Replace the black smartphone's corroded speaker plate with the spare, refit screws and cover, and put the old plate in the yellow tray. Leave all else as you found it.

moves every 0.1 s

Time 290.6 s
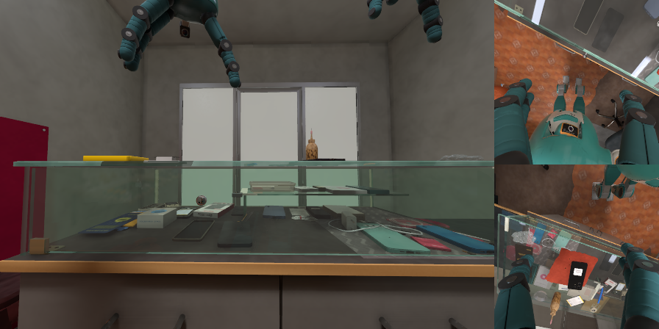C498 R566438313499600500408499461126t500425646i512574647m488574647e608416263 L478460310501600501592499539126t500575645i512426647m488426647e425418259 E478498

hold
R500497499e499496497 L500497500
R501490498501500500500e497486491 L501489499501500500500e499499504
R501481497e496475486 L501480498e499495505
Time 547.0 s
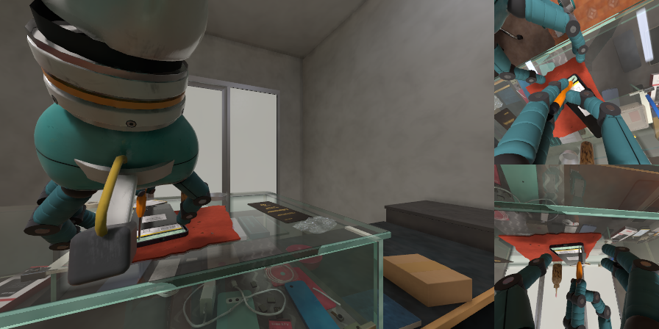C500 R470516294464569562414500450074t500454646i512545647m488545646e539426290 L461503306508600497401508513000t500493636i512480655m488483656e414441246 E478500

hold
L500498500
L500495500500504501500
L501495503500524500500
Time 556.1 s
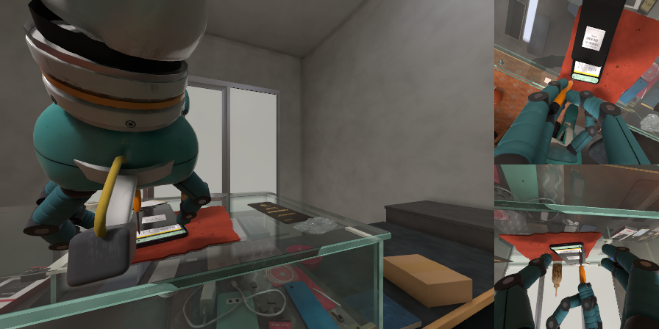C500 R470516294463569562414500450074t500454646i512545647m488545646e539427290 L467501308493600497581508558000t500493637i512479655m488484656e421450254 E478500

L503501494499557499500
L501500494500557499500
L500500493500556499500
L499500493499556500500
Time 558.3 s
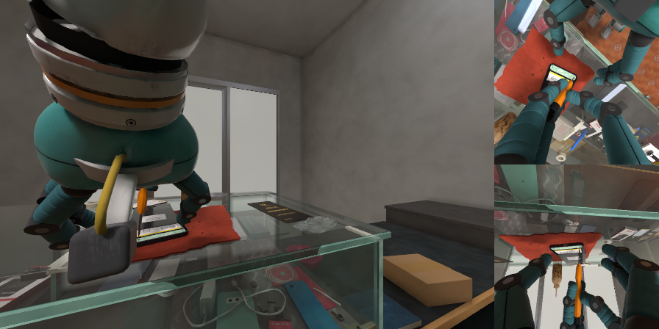C500 R470515294464569562414500450074t500454646i512545647m488545646e539426290 L463502302505600505446507416000t500493636i512479655m488484656e407461249 E478500

L500502501
L500502500
L500503500
hold
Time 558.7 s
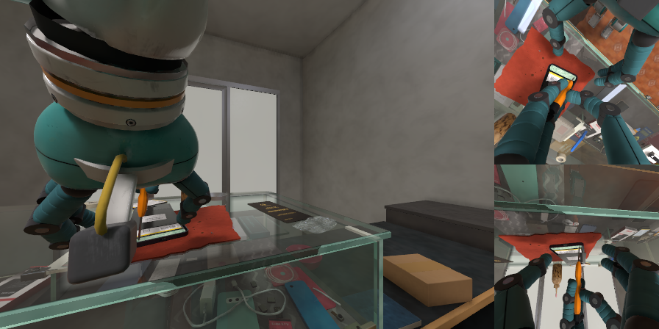C500 R470515294464569562414500450074t500454646i512545647m488545646e539426290 L463503303505600505446507416000t500493637i512479655m488484656e407461249 E478500

L500502500
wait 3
L499499500
L499497500
L500496501
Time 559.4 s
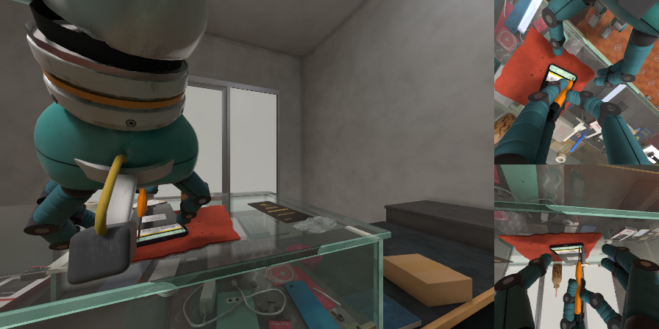C500 R470516294464570562414500450074t500454646i512545647m488545646e539426290 L463503302505600505446507416000t500493637i512479655m488484656e407461249 E478500

L500495501
L500498500
L499500500
hold
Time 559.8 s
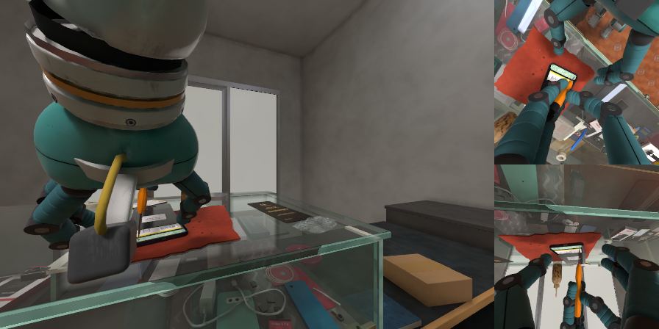C500 R470515294464569562414500450074t500454646i512545647m488545646e539426290 L462502303505600505446507416000t500493636i512479655m488484656e407461249 E478500

hold
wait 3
L500501500
L501501501
L501502501
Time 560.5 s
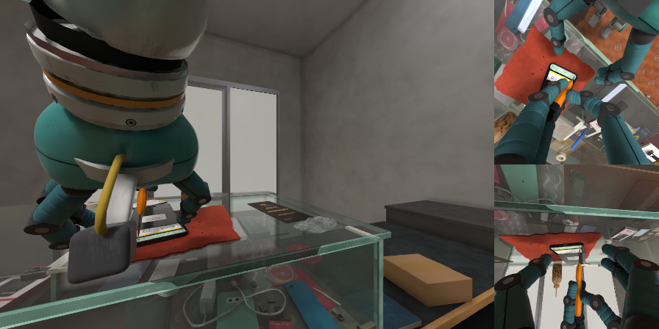C500 R470515294464569562414500450074t500454646i512545647m488545646e539426290 L462502303505600505447507416000t500493637i512479655m488484656e407461249 E478500

L500502500
L500502500
L500502500
L500502500
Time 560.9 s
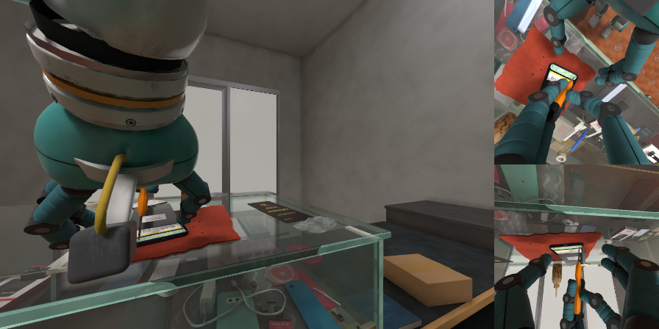C500 R470515294464569562414500450074t500454646i512545647m488545646e539426290 L462503303505600505446507416000t500493636i512479655m488484656e407462249 E478500

L500503500
hold
hold
hold
L502502499500479500500
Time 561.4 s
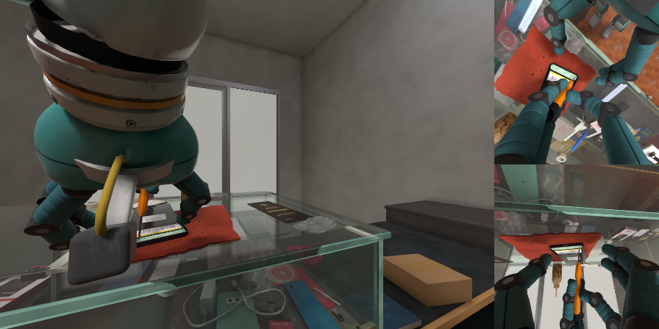C500 R470516294464570562414500450074t500454646i512545647m488545646e539426290 L463503303505600506450507414000t500493636i512479655m488484656e407462249 E478500

L504502498500459500500
L505502498500452500500
L506502499500451500500
L506502501500450500500
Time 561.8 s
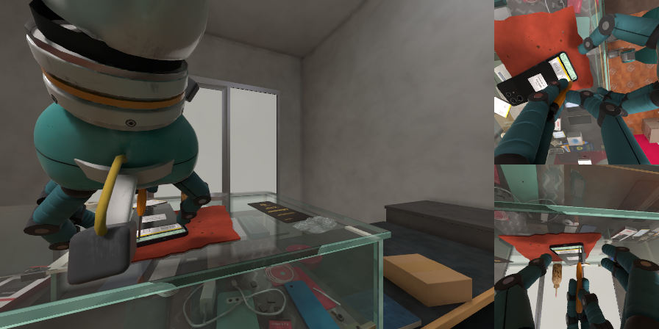C500 R470516294464569562414500450074t500454646i512545647m488545646e539426291 L465503303501600508519508402000t500493636i512479655m488484656e408459250 E478500

L505502502500451500500
L505502503500451500500e511490504
L504501503500450500500
L504501504500451500500
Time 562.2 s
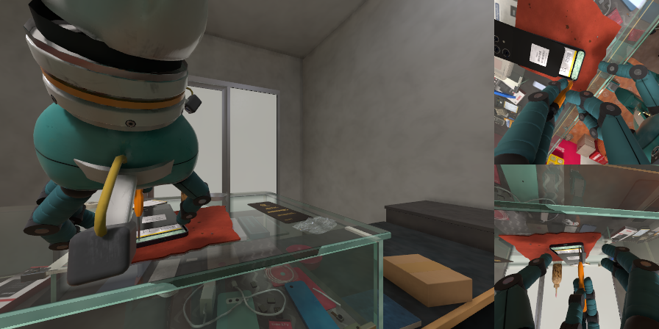C500 R470516294464569562414500450074t500454646i512545647m488545646e539426290 L466503304495600506580507440000t500493636i512479655m488483656e413455251 E478500

L503501505500451500500
L502501506500450500500
L501501506500451500500
L500501505501451500500
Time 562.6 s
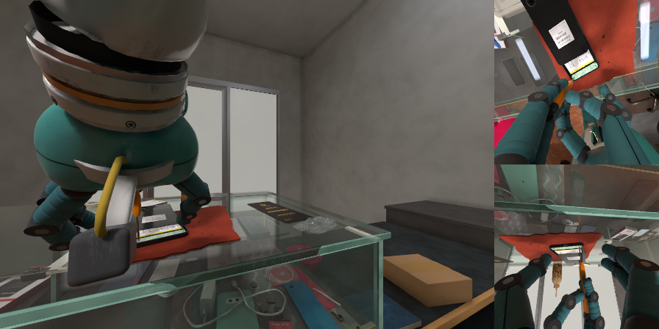C500 R470516294464569562414500450074t500454646i512545647m488545646e539427290 L467503306493600501599507509000t500492636i512479655m488483656e418453253 E478500

L499501505501451500500
L498501505500451500500
L497501505500451501500
L497501504500451501500
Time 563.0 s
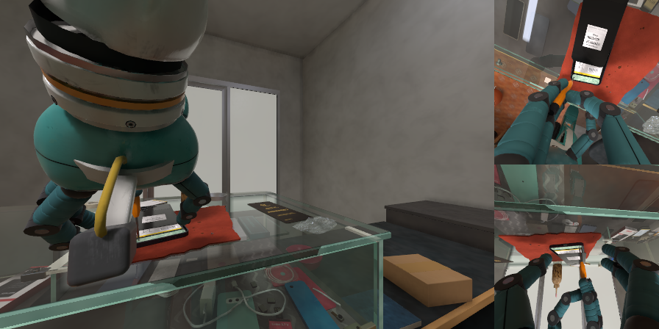C500 R470516294464569562414500450074t500454646i512545647m488545646e539427290 L466503308494600496567508573000t500493636i512479655m488483656e420452254 E478500

L496501504501451500500
L495501503501452500500
L494501502500451500500
L494501500500451500500
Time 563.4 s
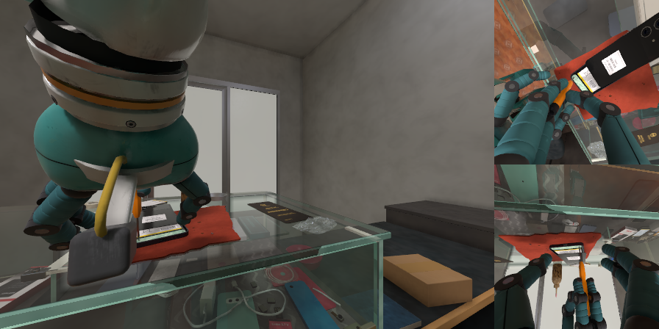C500 R470516294464569562414500450074t500454646i512545647m488545646e539427290 L464503309498600492501508600000t500493636i512479655m488483656e420451254 E478500

L494501499501451500500
L495501498501451501500e493492493
L495501498500451501500e493491493
L495501497500450500500e491492492
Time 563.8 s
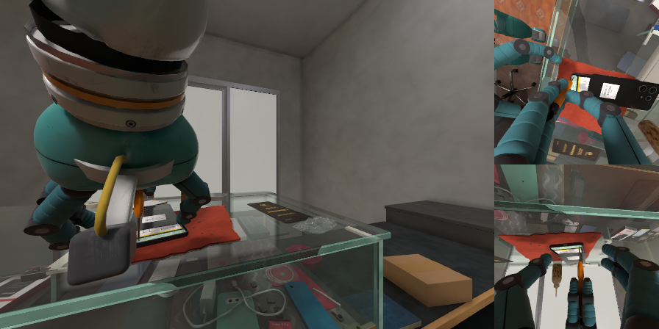C500 R470516294464570562414500450074t500454646i512545647m488545646e539426290 L462503308503600493434507575000t500492636i512479655m488483656e417448251 E478500

L496502496500451500500
L497501495500451500500
L498501495500455500500
L499501497500471500500
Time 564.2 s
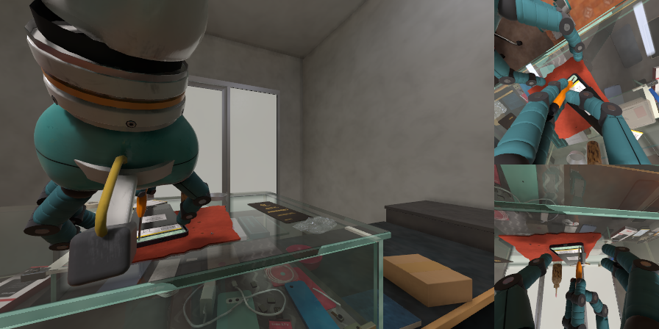C500 R470516294464569562414500450074t500454646i512545647m488545646e539427290 L461503306507600497402508516000t500492636i512479655m488483656e413445247 E478500

hold
hold
hold
L500500500
L500499500
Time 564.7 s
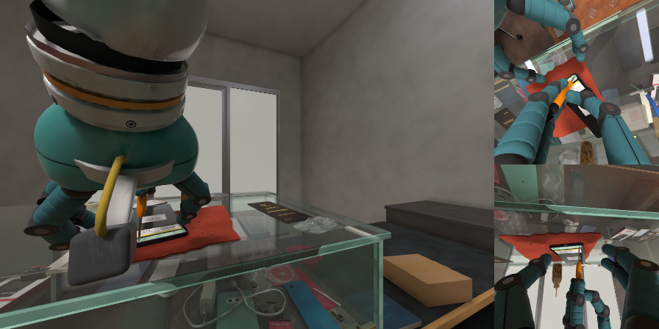C500 R470516294464569562414500450074t500454646i512545647m488545646e539427290 L461503306507600497401508513000t500493636i512479655m488484656e413444247 E478500

L500498500
L500497500
L500496500
L500496500
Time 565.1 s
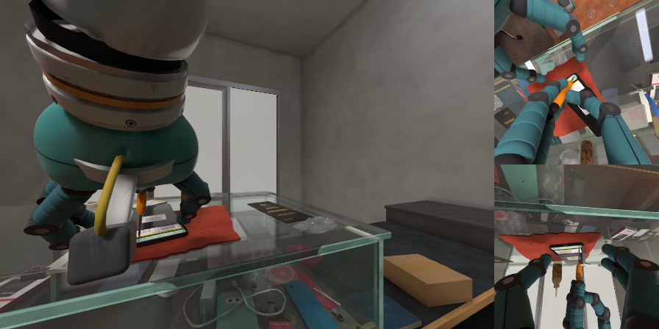C500 R470516294464569562414500450074t500454646i512545647m488545646e539426290 L461502306507600497401507513000t500493636i512478655m488484656e413444247 E478500

L500497500
hold
hold
hold
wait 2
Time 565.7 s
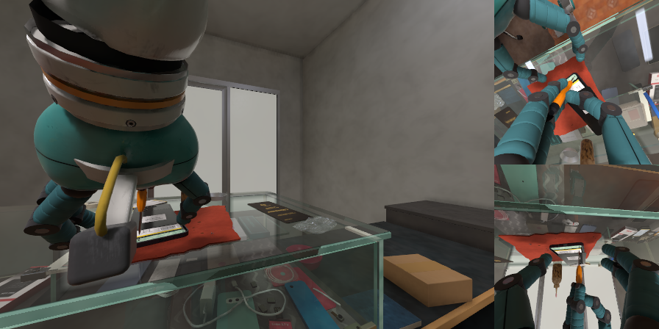C500 R470516294464569562414500450074t500454646i512545647m488545646e539426290 L461501306507600497401507513000t500492636i512478656m488484656e413444246 E478500

L500500501500504500500
L501500503500523500500
L502501505500545500500
L503501506500555500500
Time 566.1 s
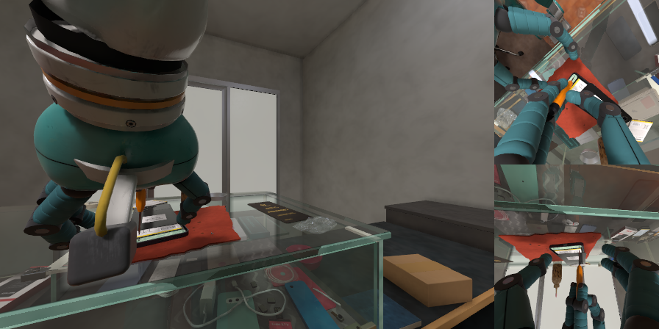C500 R470516294464569562414500450074t500454646i512545647m488545646e539427290 L461501307506600495411507545000t500493636i512478656m488484656e415446249 E478500

L505500505500557500500
L506499504500557500500
L506500503500557500500
L506501501499557500500
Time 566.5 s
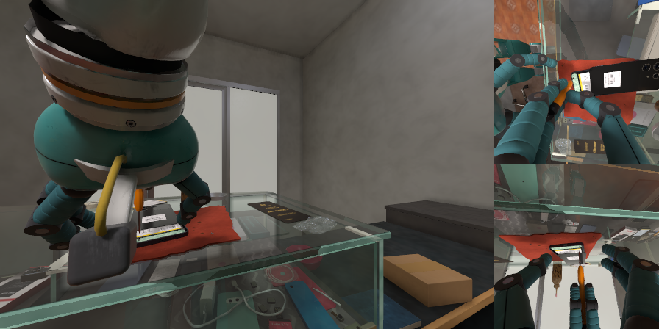C500 R470516294464569562414500450074t500454646i512545647m488545646e539426290 L463501309500600493476507597000t500493636i512478656m488484656e419449253 E478500

L506500500499558500500
L506500499500557499500
L506500497500557499500e501500501
L506500495500557500500
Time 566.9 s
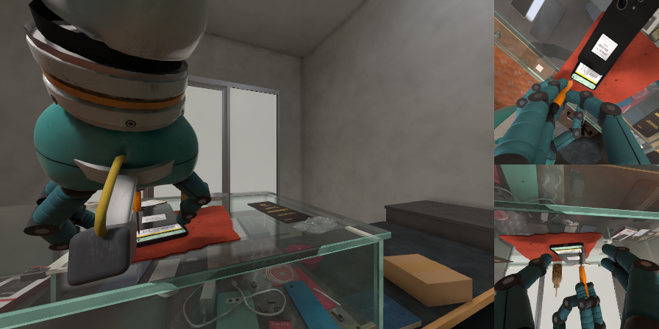C500 R470516294464569562414500450074t500454646i512545647m488545646e539426290 L466501308495600495558507581000t500493636i512478656m488484656e421451254 E478500

L504500495500558500500
L503500494499557500500
L501500494499556499500
L500500493500557499500
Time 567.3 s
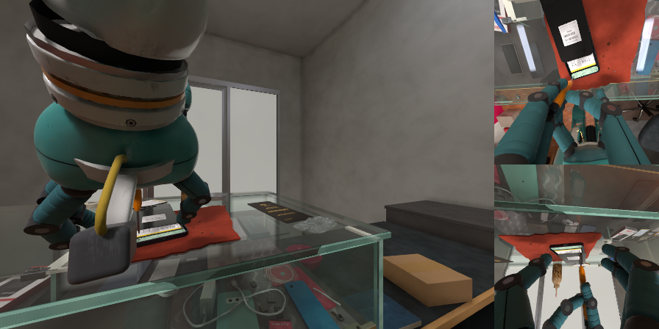C500 R470516294464569562414500450074t500454646i512545647m488545646e539426290 L467501306492600501599507509000t500493636i512478656m488484656e418453254 E478500

L499500493500557499500
L497500494499556500500
L496500495499556500500
L495501496499557500500
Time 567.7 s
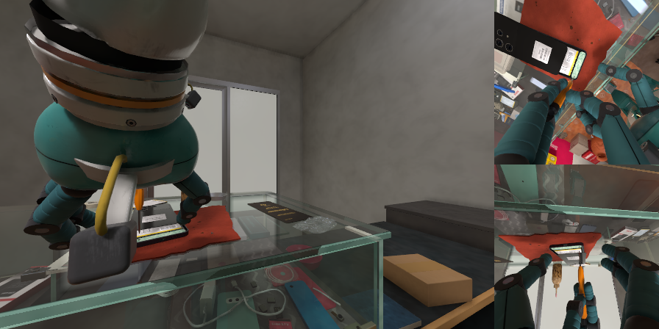C500 R470516294463569562414500450074t500454646i512545647m488545646e539426290 L467501303496600506572507431000t500493636i512478656m488484656e413456251 E478500

L494501497500557500500
L494500497499557499500
L494499499499557499500e491505495
L493500501499557500500
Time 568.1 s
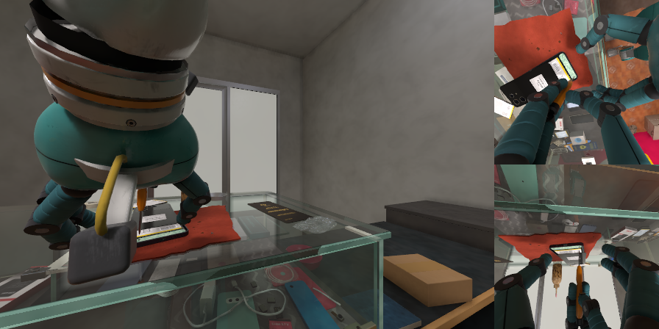C500 R470516294464569562414500450074t500454646i512545647m488545646e540426290 L464501302503600507495507400000t500493636i512478656m488484656e408459249 E478500

L494500502500553500500
L496502501500534500500
hold
L500501500500502500500
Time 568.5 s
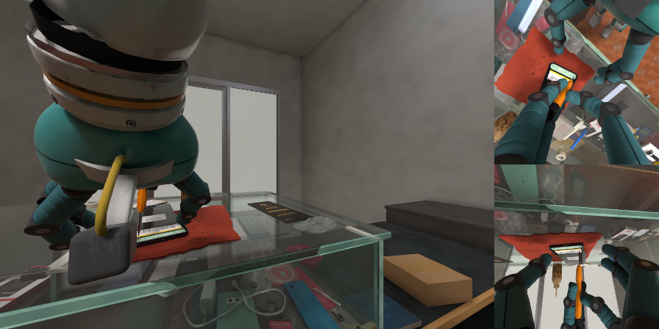C500 R470516294464569562414500450074t500454646i512545647m488545646e539426290 L462502303505600505447507416000t500493636i512478656m488484656e407461249 E478500

hold
hold
hold
hold
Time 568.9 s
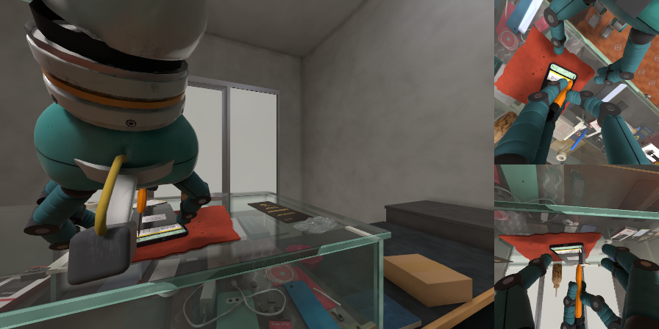C500 R470516294464569562414500450074t500454646i512545647m488545646e539426290 L462502303505600505446507416000t500493636i512478656m488484656e407462249 E478500

L501501500
L501502500
L500503500
hold
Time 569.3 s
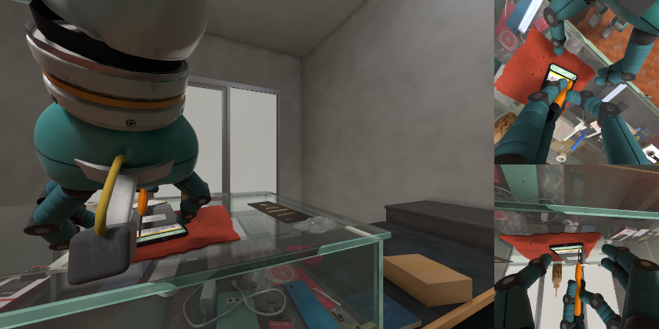C500 R470516294464569562414500450074t500454646i512545647m488545646e539426290 L462503303505600505446507416000t500493636i512478656m488484656e407462249 E478500

L500502500
L500502500
L500502500
L500503500
hold
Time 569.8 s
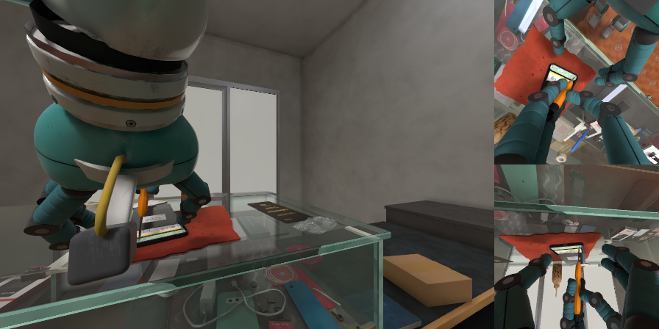C500 R470516294464569562414500450074t500454646i512545647m488545646e539426290 L462503303506600506446508416000t500492636i512478655m488484656e407462249 E478500

L500502500500496500500
L502502499500479500500
L504502498500462500500
L505502498500453501500
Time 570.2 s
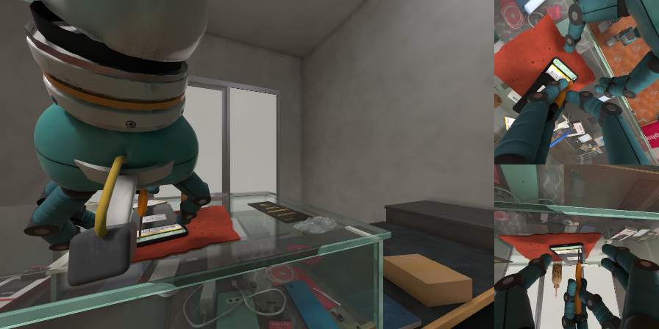C500 R470516294464570562414500450074t500454646i512545647m488545646e539427290 L464503302503600507482508402000t500492636i512478655m488484656e407461249 E478500

L506502499500450501500
L506502501500451500500
L505502502500451500500
L505502503500450500500
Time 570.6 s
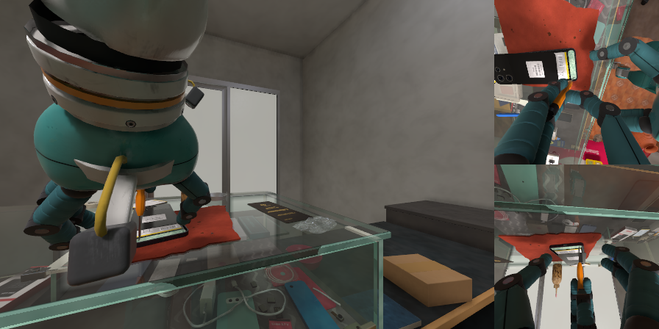C500 R470516294464569562414500450074t500454646i512545647m488545646e539427290 L466503303497600507552508415000t500493636i512478655m488484656e410458251 E478500

L505502504500450500500
L504502504500451500500
L503502505500451500500
L502502506500450500500e511492504
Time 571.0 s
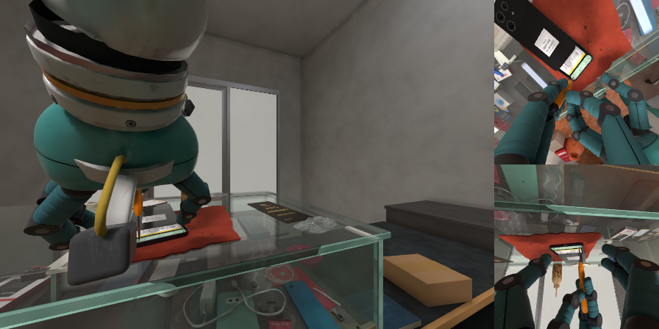C500 R470516294464569562414500450074t500454646i512545647m488545646e539426290 L467503305494600503596507472000t500492636i512478655m488484656e415456253 E478500

L501502506500450500500
L500502505500451500500
L499502505501451501500
L498502505501451501500
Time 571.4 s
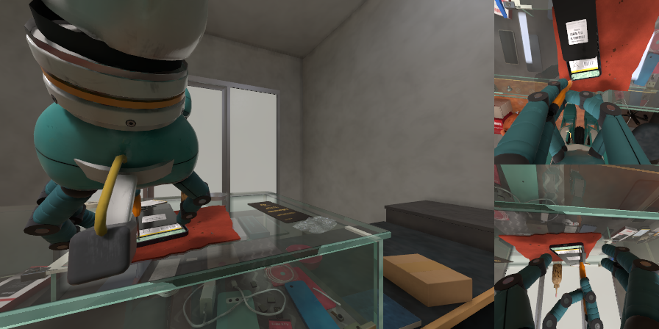C500 R470516294464569562414500450074t500454646i512545647m488545646e539426290 L467503307492600499590507544000t500492636i512478655m488484656e419453254 E478500

L497502505500450500500
L496501505500450500500
L495502504500451500500
L495502502500451500500
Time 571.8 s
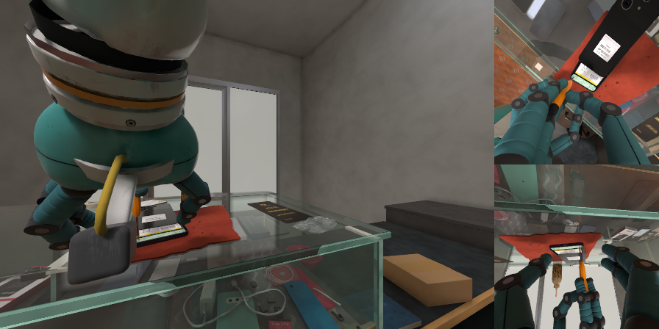C500 R470516294464569562414500450074t500454646i512545647m488545646e539426290 L465503309496600494537507592000t500492636i512478655m488484656e421452255 E478500

L494501501500451500500
L494502501501450501500
L494502500501450501500
L495501498500451500500
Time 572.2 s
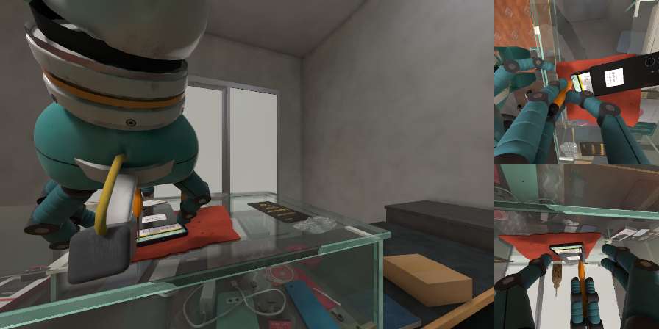C500 R470515294463569562414500450074t500454646i512545647m488545646e539426290 L463503308501600493466507594000t500493636i512478655m488485655e419451253 E478500

L495502498500451500500
L495502497500450500500
L496502496500451500500
L497502495500451500500
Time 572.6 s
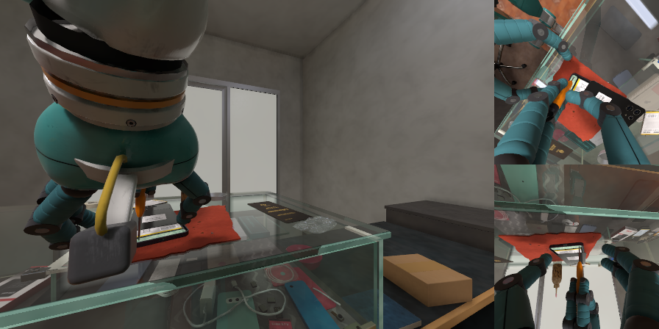C500 R470516294464569562414500450074t500454646i512545647m488545646e539426290 L461503307506600495412507546000t500492636i512478655m488485655e415449250 E478500

L498502495500454501500
L499502497500471500500e496491493
L500502499500489500500
hold
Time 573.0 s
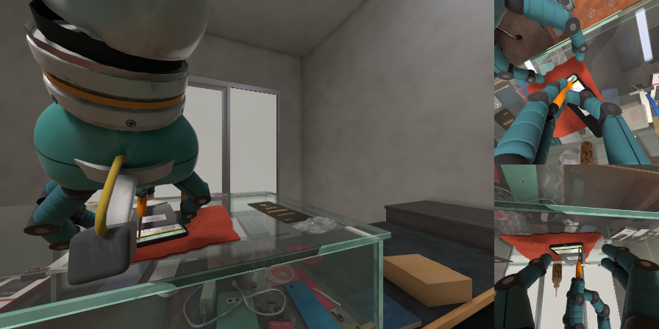C500 R470516294463569562414500450074t500454646i512545647m488545646e539426290 L461503306507600497401507513000t500492636i512478655m488485655e413445247 E478500

L500502500
hold
hold
L500501500
L500499500
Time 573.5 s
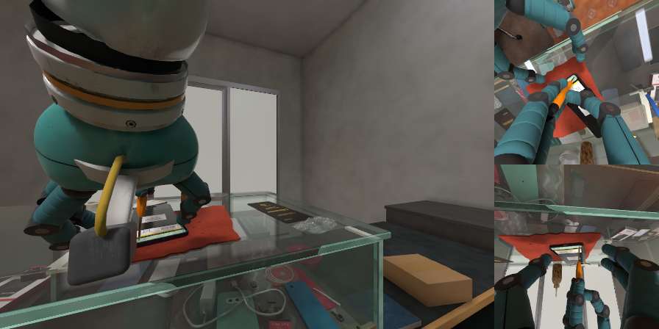C500 R470516294464569562414500450074t500454646i512545647m488545646e539426290 L461503306507600497401507513000t500493636i512478655m488485655e413445247 E478500

L500498500
L500497500
L500496500
L500496500
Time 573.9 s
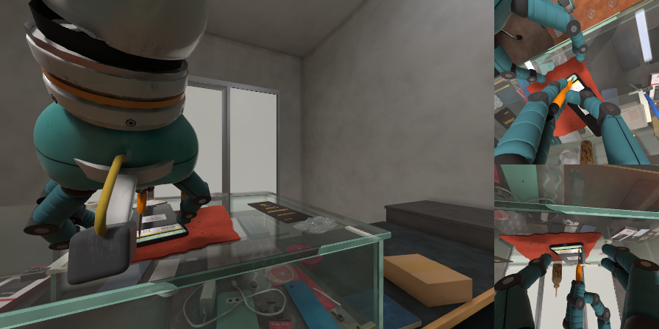C500 R470515294464569562414500450074t500454646i512545647m488545646e539426290 L461502306507600497401507513000t500493636i512478656m488485655e413445247 E478500

L500497500
hold
hold
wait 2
Rt500504496i500496496m500494493 L500490500
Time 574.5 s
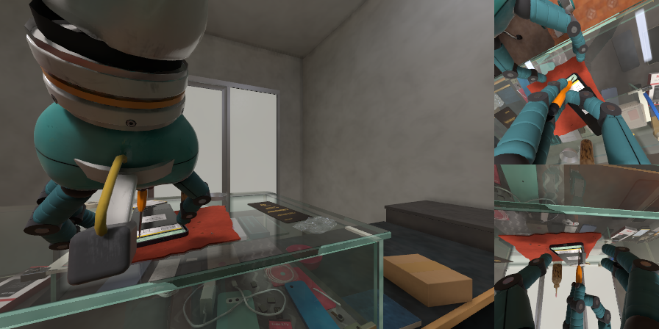C500 R470516294464569562414500450074t500454646i512545647m488545646e539426290 L461501306507600497401507513000t500492636i512478656m488485655e413444247 E478500

L499480500
Rt500505493i500495493m500495493 L493478501
R500500500500498499500t500505492i500495493m500497495 L484485502
R501497502499490494500t500504495i500498497m500499500 L472491503
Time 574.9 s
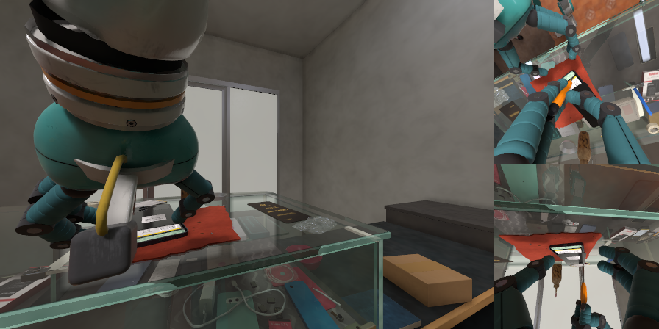C500 R470516294463570562414500449060t500460638i512538640m488537638e540426290 L458493306507600497401507513000t500493636i512478656m488485655e413442245 E478500

R503492503497482490500t500503501i500498501m500497500 L462496505
R504490503497478488500t500499501i500499498m500499499 L459499505
R504491504497478487500t500501501i500498500m500499500 L459499505
R503492504497478487500t500505500i500495498m500496499 L458499505
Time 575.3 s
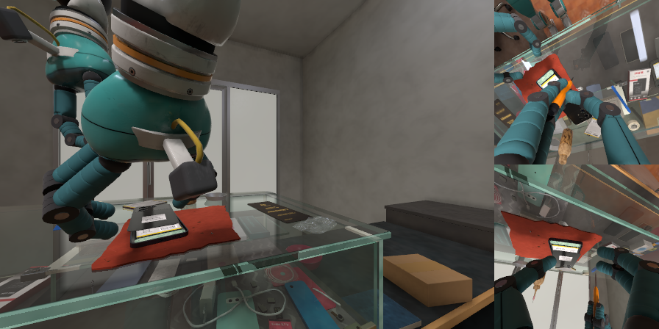C500 R471512295460579547434511426056t500462638i512536638m488536637e552422290 L441492308507600497401507512000t500493636i512478656m488485655e407443242 E478500

R502493504496477488500t500501498i500500498m500501499 L458499505
R501496504497477488500t500502499i500499499m500498499 L458499504
R501497505497477488500t500498498i500502499m500502499 L458499505500500500500
R500499505497477487500t500498499e503505504 L459499505
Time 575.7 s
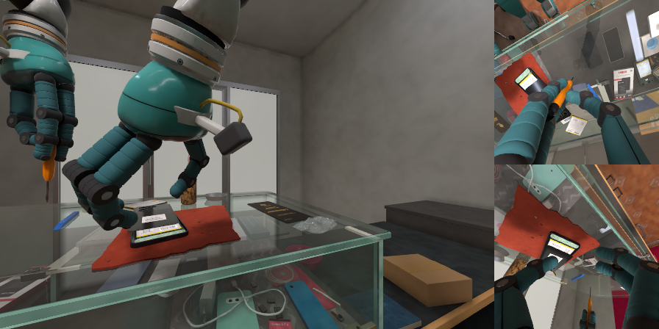C500 R472510296463588530465517408052t500465636i512535637m488534636e559422291 L422491310507600497401507513000t500492636i512478656m488485655e403445239 E478500

R500501505497477487500e501508507 L459499505
R500502505497477487500m500501500 L458499505
R499503505497478487500 L462499505
R499504505498478487500 L477499503
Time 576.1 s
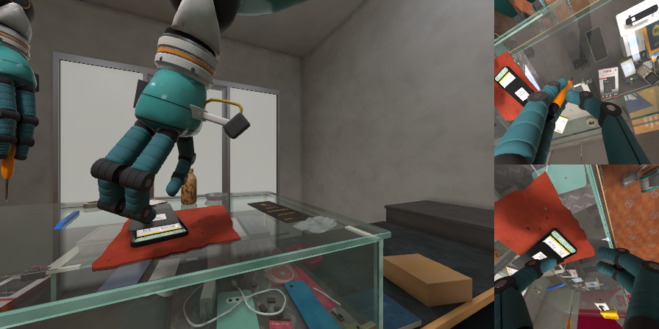C500 R472511298473595514501515401056t500463635i512536637m488536636e558427295 L404491312507600497401507512000t500492636i512478656m488485655e403448241 E478500

R499505505498477488500
R499505505497477488500e484514507
R499505506497477487500e480512505
R498505505497477487500e477513504 L500500500
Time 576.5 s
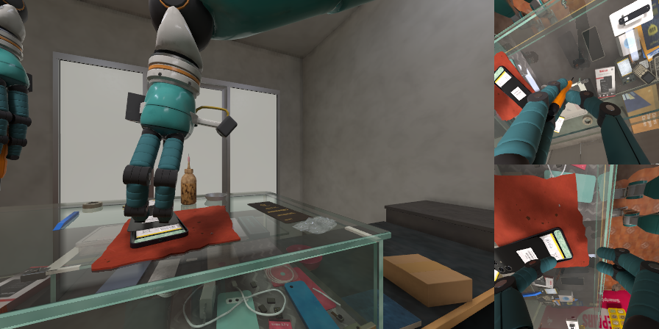C500 R472513300488599504536508407056t500463635i512536637m488536636e551433298 L402491312507600497401507513000t500493636i512478656m488485655e403448241 E478500

R498507504497479488500e477514504
R498502503499487493500
hold
R501500500
